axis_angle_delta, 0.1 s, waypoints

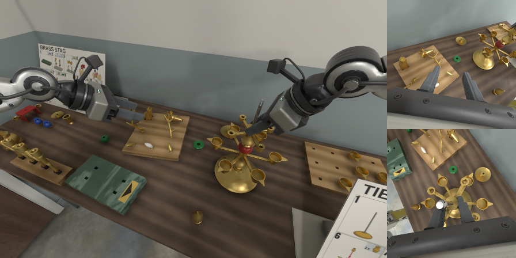R 436 -103 238, 25 44 -86, 87 -49 0, 27. L 458 230 238, 49 -59 -64, -77 -64 0, 50. Base. Head 8 45. Camera 120 11 529, 70 10 -71, 14 -99 0

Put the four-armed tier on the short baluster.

right position: 0.0 0.0 0.0; rotation: -0.87 0.45 -0.20 0.1; gripper: 5.2
left position: 0.0 -0.1 -0.1
base: 0.0 0.0 0.0
head: 0.5 0.0
